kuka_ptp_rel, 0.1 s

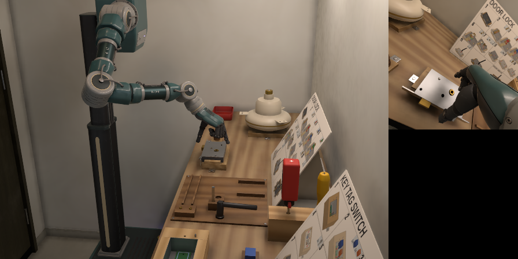R joints -1 56 -28 116 23 -54 46, 439 -244 77, -1 3 -100, 100 1 -1, 70, tips 15 -12 123, 15 102 125, 6 43 74, -10 40 66, -21 39 59. Torso joints 891. Base. Camera 611 -1783 693, -15 93 -35, 99 15 -2

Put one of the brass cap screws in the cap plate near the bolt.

PTP_REL {A1 -3.20, A2 1.88, A3 2.85, A4 1.23, A5 -1.93, A6 0.92, A7 2.92}
GRIP(51.4)
SET_thumb({thumb_x 0.1, thumb_y 3.8, thumb_z -0.8})
SET_index({index_x 0.0, index_y -4.2, index_z 0.2})
